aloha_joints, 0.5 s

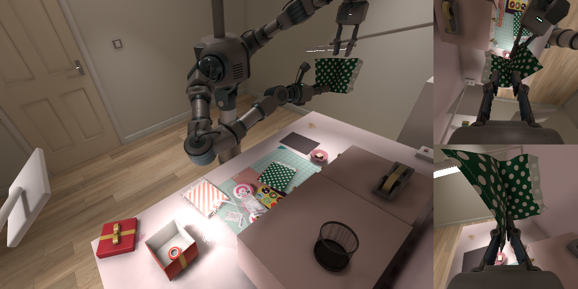R joints 45 59 -45 134 -132 26 -154, 474 -87 457, 62 78 -10, 79 -62 2, 2. L joints 123 -11 -91 38 -64 110 -50, 505 -86 593, 0 0 -100, -97 23 0, 25. Torso joints 439. Base. Camera 529 -957 817, -44 67 -60, 87 49 -9
[2.139, -0.189, -1.581, 0.668, -1.119, 1.916, -0.869, 0.26, 0.790, 1.025, -0.788, 2.337, -2.305, 0.461, -2.684, 0.02, 0.439, 0.000, 0.000, 0.000]

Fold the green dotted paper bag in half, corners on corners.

[2.135, -0.180, -1.567, 0.684, -1.131, 1.913, -0.997, 1.00, 0.885, 1.154, -0.817, 2.327, -2.109, 0.385, -2.761, 0.06, 0.439, 0.000, 0.000, 0.000]
